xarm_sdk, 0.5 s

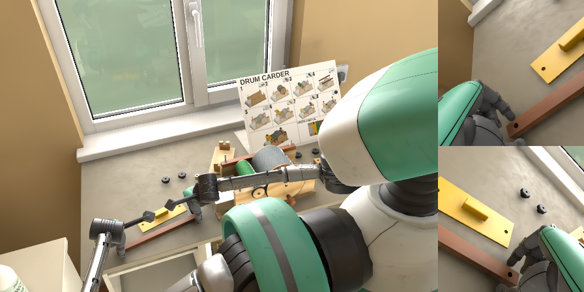R 500 216 865, 0 -1 -100, 99 14 0, 15, tips 15 26 124, 15 69 125, 7 43 74, -10 41 66, -21 39 60. L 454 449 865, 0 1 -100, -99 -16 0, 15, tips 15 -26 124, 15 -68 126, 7 -44 74, -10 -40 66, -21 -39 60. Base. Camera -215 331 1655, 77 -22 -59, -31 -95 -5
right.set_servo_cartesian([500.0, 215.5, 864.5, -179.7, 0.8, 98.2])
right.set_gripper_position(133)
right.move_thumb(15.3, 25.9, 124.5)
right.move_index(15.0, 68.6, 125.1)
right.move_middle(6.6, 43.1, 73.7)
right.move_ring(-9.8, 40.5, 65.8)
right.move_little(-21.0, 39.4, 59.6)
left.set_servo_cartesian([454.2, 449.2, 865.4, 179.9, 0.8, -80.7])
left.set_gripper_position(137)
left.move_thumb(14.8, -25.7, 124.1)
left.move_index(14.8, -68.5, 125.6)
left.move_middle(6.5, -43.7, 74.1)
left.move_ring(-9.8, -40.0, 66.0)
left.move_little(-21.5, -38.9, 59.6)
base.move(0.0, 0.0, 0.0)

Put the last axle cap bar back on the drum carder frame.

right.set_servo_cartesian([500.0, 215.5, 864.7, -179.7, 0.7, 98.2])
right.set_gripper_position(29)
right.move_thumb(14.9, 34.5, 124.5)
right.move_index(15.6, 61.0, 125.1)
right.move_middle(6.6, 43.2, 73.3)
right.move_ring(-9.8, 40.5, 65.4)
right.move_little(-21.6, 39.5, 58.9)
left.set_servo_cartesian([454.2, 449.1, 865.5, 179.9, 0.8, -80.7])
left.set_gripper_position(33)
left.move_thumb(14.9, -32.3, 124.1)
left.move_index(15.9, -57.0, 125.7)
left.move_middle(6.5, -43.8, 74.3)
left.move_little(-21.2, -38.9, 59.7)
